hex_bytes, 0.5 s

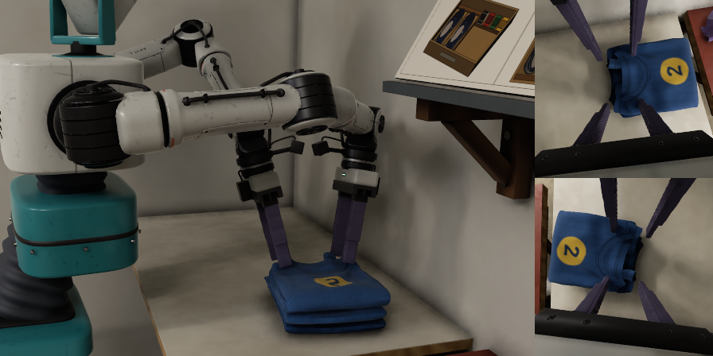R 153 412 1220, -15 97 -18, -19 15 97, 65. L 31 412 1195, 27 96 -10, 19 -15 -97, 65. Base. Camera 489, 0 21 98, 100 -2 0

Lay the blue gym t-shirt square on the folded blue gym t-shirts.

8018157FB7E27ED7FB7D880A7F380082A7FE8097DF800800800
